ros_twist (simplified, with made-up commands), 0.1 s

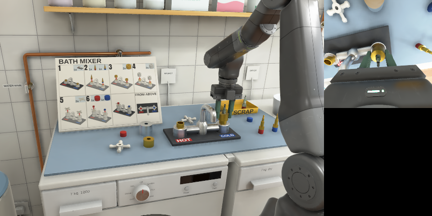R 422 -322 89, 0 0 -100, -72 -70 0, 39. Base. Camera 71 589 471, 54 -76 -36, -81 -59 3

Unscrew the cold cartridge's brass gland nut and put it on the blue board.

twist: {linear: {x: -0.003, y: 0.000, z: 0.055}, angular: {x: 0.00, y: 0.00, z: 0.00}}
gripper: {position: 0.029}
cmd_vel: {linear: {x: 0.000, y: 0.000}, angular: {z: 0.00}}
